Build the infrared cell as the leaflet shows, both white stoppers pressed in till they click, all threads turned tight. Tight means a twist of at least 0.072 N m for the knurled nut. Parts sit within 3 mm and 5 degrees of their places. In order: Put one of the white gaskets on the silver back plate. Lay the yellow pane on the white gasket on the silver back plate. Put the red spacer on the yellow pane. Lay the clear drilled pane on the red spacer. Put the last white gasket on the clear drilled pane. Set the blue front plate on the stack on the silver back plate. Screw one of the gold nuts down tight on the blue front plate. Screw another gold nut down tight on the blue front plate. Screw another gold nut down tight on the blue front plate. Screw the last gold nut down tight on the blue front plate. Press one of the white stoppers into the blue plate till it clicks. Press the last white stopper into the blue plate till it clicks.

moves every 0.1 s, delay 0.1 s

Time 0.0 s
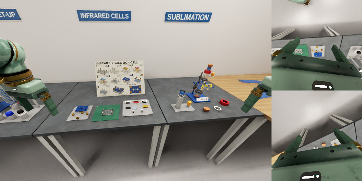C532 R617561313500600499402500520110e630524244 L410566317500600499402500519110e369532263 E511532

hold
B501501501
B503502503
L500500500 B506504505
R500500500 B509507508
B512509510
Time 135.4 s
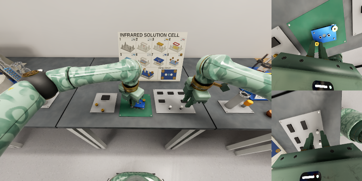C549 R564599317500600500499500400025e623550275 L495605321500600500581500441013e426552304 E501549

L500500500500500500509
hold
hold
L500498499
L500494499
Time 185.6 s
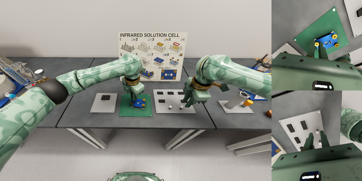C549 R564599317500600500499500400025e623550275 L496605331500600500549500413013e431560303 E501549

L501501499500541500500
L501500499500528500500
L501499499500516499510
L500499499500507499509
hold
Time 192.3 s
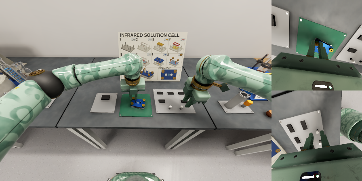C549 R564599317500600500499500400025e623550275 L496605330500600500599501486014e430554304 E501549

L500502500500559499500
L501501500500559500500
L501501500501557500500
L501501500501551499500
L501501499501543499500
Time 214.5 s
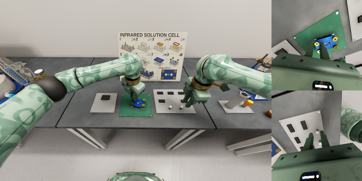C549 R564599317500600500499500400025e623550275 L496605331500600500575500434023e431556304 E501549

L500497499
L500493499
L496485498500495500500
L491476496500487500518
L484475492500474500500
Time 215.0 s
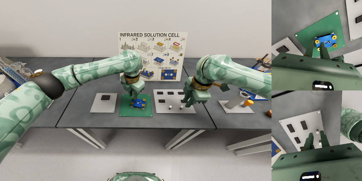C549 R564599317500600500499500400025e623550275 L495599330500600500581500441024e428551305 E501549

L476481489499461500500
L470488487499454500500
L469492486499452500500
L470493486499452500500
L470495486499452500500
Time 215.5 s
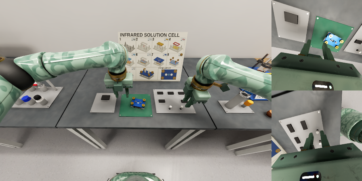C549 R564599317500600500499500400025e624550275 L480592323500600501598499521040e412538301 E501549

R495500500 L469496486499451500500
R487500500 L469496487499452500500
R477501500 L469497487498452500500
R468502500 L469498486498452500500
R468503500 L473498488499458501500
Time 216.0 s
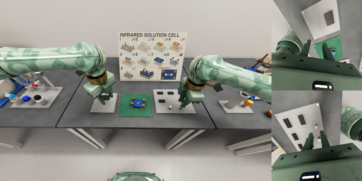C549 R555600317500600500499500400025e618551281 L463590315501600500542500591040e395530292 E501549

R474504500 L479498491499467501500
R484505500500500501500 L486498493500477500500
R491505499 L491499495500485500500
R496504499 L495499498499492501500
R499503500 L497500499499496501500
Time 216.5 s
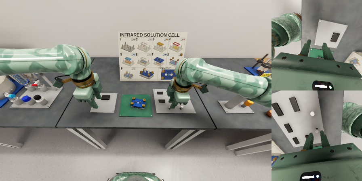C549 R547602317500600500499500400025e612552286 L456590312500600500502500600040e390527287 E501549

L499500499500498500500
hold
hold
hold
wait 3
R503503498
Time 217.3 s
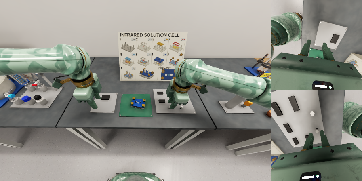C549 R547603317500600500499500400025e612553286 L455590312500600500500500600040e389527286 E501549

R506507498
R505510498
R502511499
R500508500
hold
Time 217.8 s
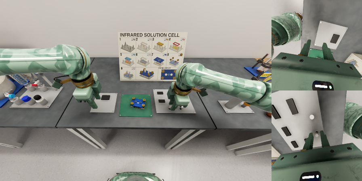C549 R548607317500600500499500400025e613556284 L455590312500600500500500600040e389527286 E501549

hold
R500500499500500500476
hold
hold
hold
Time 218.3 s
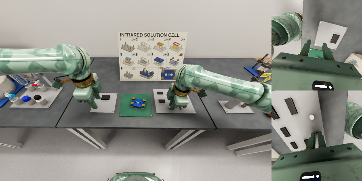C549 R548608317500600500499500400011e613556284 L455590312500600500500500600040e389527286 E501549

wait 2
R500493500
R498486500
R491481501500501500500
R480478503500502500500
R466482505500504500500
